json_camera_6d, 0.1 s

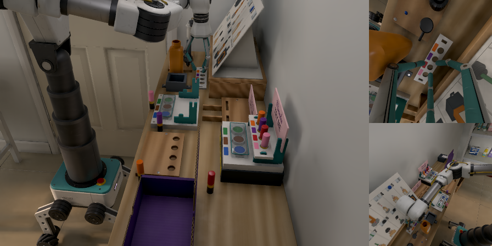R 69 -235 1290, 3 80 60, 100 2 -7, 35, tips 0 -24 200, 20 11 199, -21 12 199. Base. Camera 1486, 1 -79 -61
{"arm": {"position": [0.069, -0.235, 1.290], "rotation": [0.074, -0.602, 0.795, 0.997, 0.023, -0.075], "gripper": 0.035, "thumb": [0.000, -0.024, 0.200], "index": [0.020, 0.011, 0.199], "middle": [-0.021, 0.012, 0.199]}, "base": [0.000, 0.000, 0.000]}

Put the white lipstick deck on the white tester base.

{"arm": {"position": [0.069, -0.231, 1.292], "rotation": [0.073, -0.603, 0.794, 0.997, 0.022, -0.074], "gripper": 0.034, "thumb": [0.000, -0.023, 0.200], "index": [0.020, 0.011, 0.199], "middle": [-0.021, 0.012, 0.199]}, "base": [0.000, 0.000, 0.000]}
